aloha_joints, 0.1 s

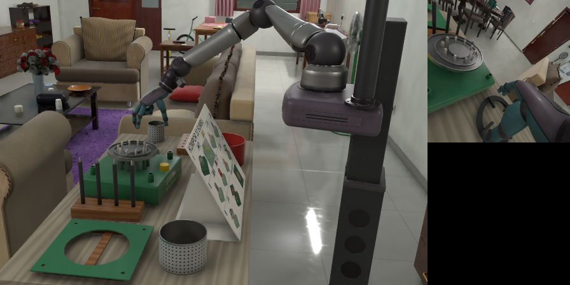R joints 46 77 49 75 -26 25 -52, 662 -84 151, 1 1 -100, 78 62 2, 92, tips 15 -7 124, 24 100 126, 6 101 125, -10 40 66, -21 39 59. Torso joints 858. Base. Camera -37 1343 666, 29 -89 -35, -95 -31 3
[0.799, 1.339, 0.850, 1.302, -0.454, 0.431, -0.906, 0.96, 0.015, -0.007, 0.124, 0.024, 0.100, 0.126, 0.006, 0.101, 0.125, -0.010, 0.040, 0.066, -0.021, 0.039, 0.059, 0.858, 0.000, 0.000, 0.000]

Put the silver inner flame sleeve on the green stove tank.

[0.797, 1.366, 0.780, 1.161, -0.416, 0.407, -0.814, 0.96, 0.015, -0.007, 0.124, 0.024, 0.100, 0.125, 0.006, 0.101, 0.125, -0.010, 0.040, 0.067, -0.021, 0.039, 0.059, 0.858, 0.000, 0.000, 0.000]
